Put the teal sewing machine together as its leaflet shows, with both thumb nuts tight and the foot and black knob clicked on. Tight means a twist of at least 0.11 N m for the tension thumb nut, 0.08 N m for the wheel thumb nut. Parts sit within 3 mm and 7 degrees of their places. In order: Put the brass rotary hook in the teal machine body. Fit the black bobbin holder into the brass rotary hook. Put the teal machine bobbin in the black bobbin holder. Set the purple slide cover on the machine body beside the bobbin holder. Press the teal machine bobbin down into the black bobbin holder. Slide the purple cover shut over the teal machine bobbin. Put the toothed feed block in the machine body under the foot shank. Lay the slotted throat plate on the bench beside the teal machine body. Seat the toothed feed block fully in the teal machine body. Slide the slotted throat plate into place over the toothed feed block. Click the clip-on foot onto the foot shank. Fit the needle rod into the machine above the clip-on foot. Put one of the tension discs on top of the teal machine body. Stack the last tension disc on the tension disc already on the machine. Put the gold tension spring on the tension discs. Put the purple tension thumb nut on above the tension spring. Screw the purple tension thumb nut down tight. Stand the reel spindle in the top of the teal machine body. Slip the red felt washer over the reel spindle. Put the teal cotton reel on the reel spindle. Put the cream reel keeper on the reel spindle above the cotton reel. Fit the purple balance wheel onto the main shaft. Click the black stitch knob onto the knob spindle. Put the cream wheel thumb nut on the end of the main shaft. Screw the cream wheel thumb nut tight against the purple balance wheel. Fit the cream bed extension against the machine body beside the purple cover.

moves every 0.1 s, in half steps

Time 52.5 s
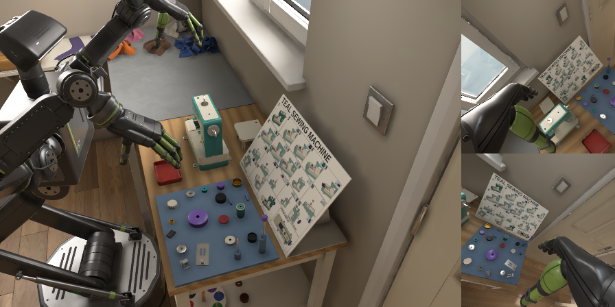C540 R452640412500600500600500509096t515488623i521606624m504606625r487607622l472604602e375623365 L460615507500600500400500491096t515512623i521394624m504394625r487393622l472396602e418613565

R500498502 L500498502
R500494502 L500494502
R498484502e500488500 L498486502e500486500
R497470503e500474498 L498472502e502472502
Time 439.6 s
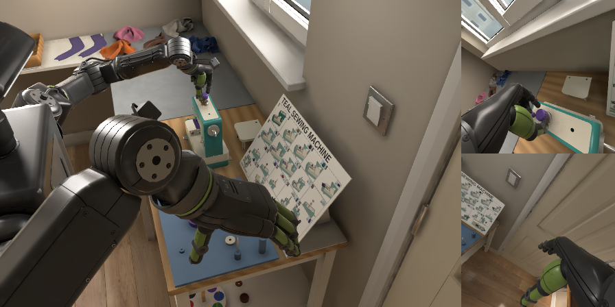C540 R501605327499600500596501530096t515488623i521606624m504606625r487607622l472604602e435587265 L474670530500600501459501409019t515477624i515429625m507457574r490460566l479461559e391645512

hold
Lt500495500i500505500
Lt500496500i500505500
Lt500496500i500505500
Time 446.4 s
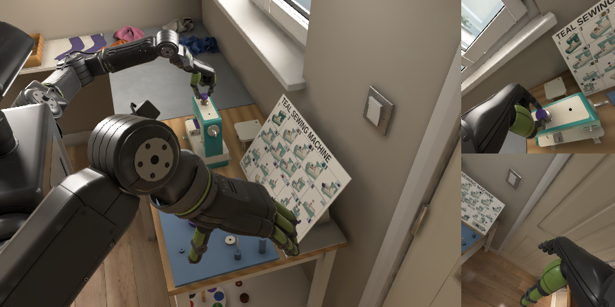C540 R500604328499600500596501530096t515488623i521606624m504606625r487607622l472604602e435587265 L474670530499600500409499458009t515471624i516437625m507457567r490460559l479460554e379640514

L501496496500594500500m500500497r500499497l500499498
L501496496500594498500
L498496498498594498500
L498496498498594500500m500499498r499499499l500499499
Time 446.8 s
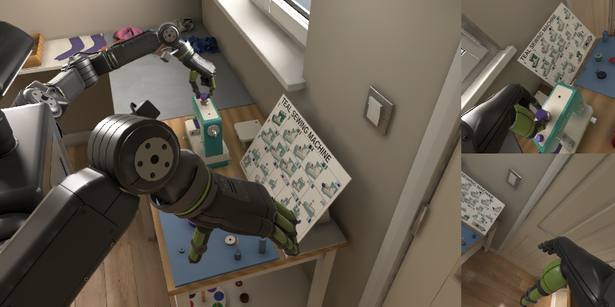C540 R500604328499600500596500530096t515488623i521606624m504606625r487607622l472604602e435587265 L474670530500600500404500526009t516471624i516437625m507457564r490459557l479460552e383641514

L499496496500588500500
L499496496502578500500
L499496496502556500500t499480494m500499499r500499499l500499499
L499496496500526500500
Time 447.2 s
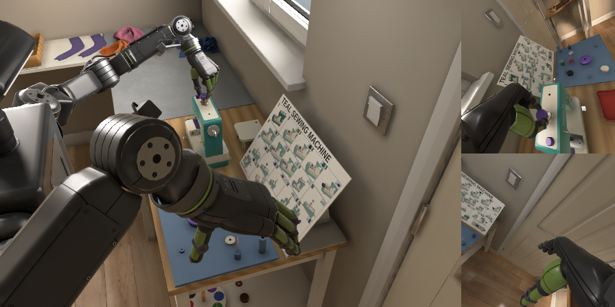C540 R501604328499600500596501530096t515488623i521606624m504606625r487607622l472604602e435587265 L474670530500600501427500569010t518471624i516437625m507455562r490458556l478458551e398643512

hold
hold
hold
Lt499490497i501509497
Lt501500500i500501500
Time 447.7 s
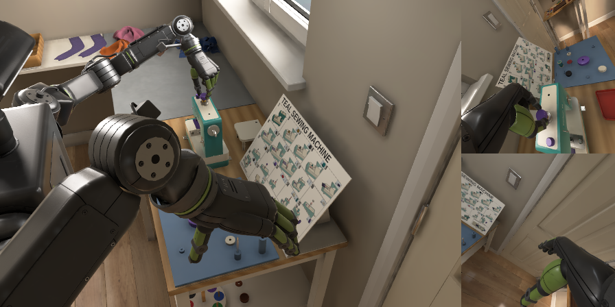C540 R501604328499600500596501530096t515488623i521606624m504606625r487607622l472604602e435587265 L474670530500600500428500569011t518472624i516437625m507455562r490458556l478458551e399643512

Lt500502500i500498500
Lt500504500i500496500
Lt498504500i500494500m500500502r500501502l500501501
Lt498504499i500494500m500501506r500502506l501502505
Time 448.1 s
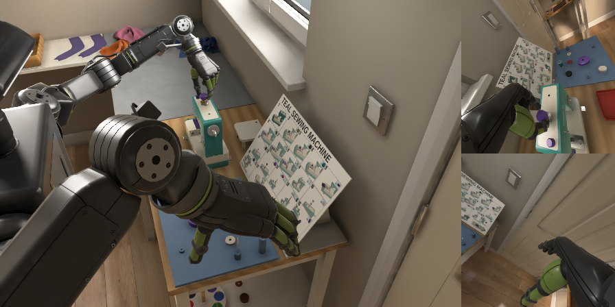C540 R501605327499600500596501530096t515488623i521606624m504606625r487607622l472604602e435587265 L474670529500600501428500569018t517476625i516432625m507455563r490458557l478458551e399643512

Lt498502500r500501505l500501503
Lt498500500m500500506r500501503l501502506
L498498500500494500500m499500506r500500502
L498498500500484500500i499500500r500500502
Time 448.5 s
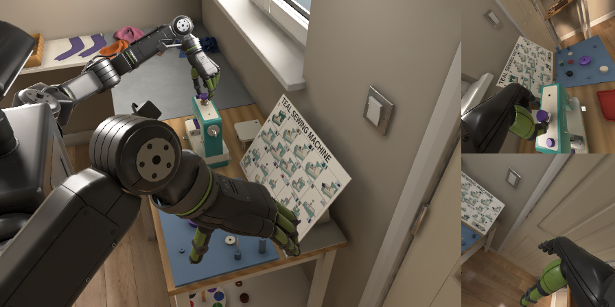C540 R501605328499600500596501530096t515488623i521606624m504606625r487607622l472604602e435587265 L474670529500600500427500568020t515477624i516429625m507456570r490460561l479461557e398643512

L498498500502466500500m500501504r500500502l500500502
L498498498502448500500m500500502r500500502
L498498498500432500500r500500502
L498498500500416498500m500500501r500500502e427480509
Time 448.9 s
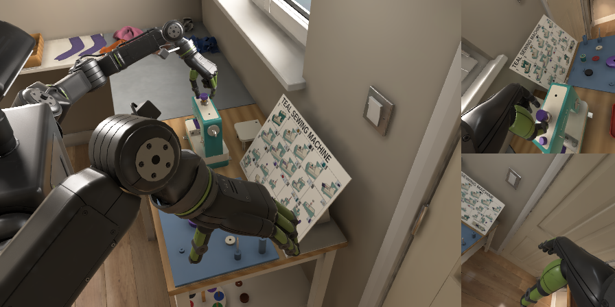C540 R500604328499600500596501530096t515488623i521606624m504606625r487607622l472604602e435587265 L474670530499600501404499529019t515477624i515429625m506456574r490460564l478461559e388643513

L498498500500410498500r500500502
L498498498500408498500
L500498498498412498500
L500496500498422498500
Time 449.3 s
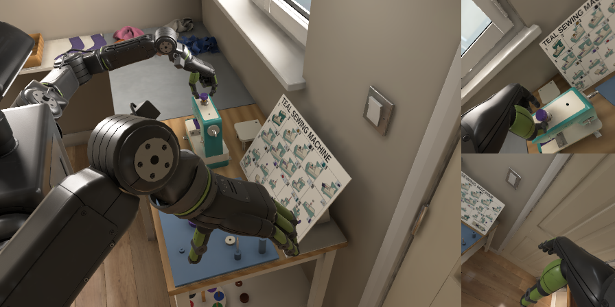C540 R500604327499600500596501530096t515488623i521606624m504606625r487607622l472604602e435587265 L474670530500600500407500464019t515477624i515429625m506457574r490460566l478461559e378638514

L500498500500446500500
L500498500500476500500
L500498500500494500500
hold
Lt500495500i500504500
